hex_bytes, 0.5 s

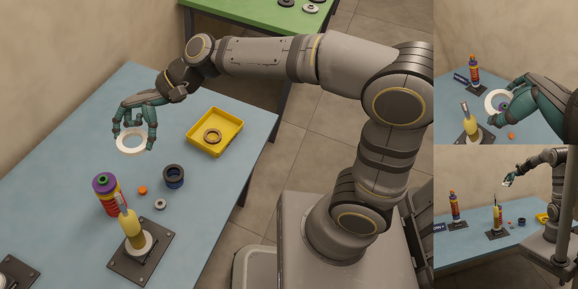R -148 487 378, -21 80 -56, -94 0 35, 39, tips 14 3 105, 13 72 105, 6 37 53. Base. Camera 852, 3 80 60, 100 -4 0

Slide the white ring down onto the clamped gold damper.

A567C0B489697E360FB37800800800800800800800800800800800800
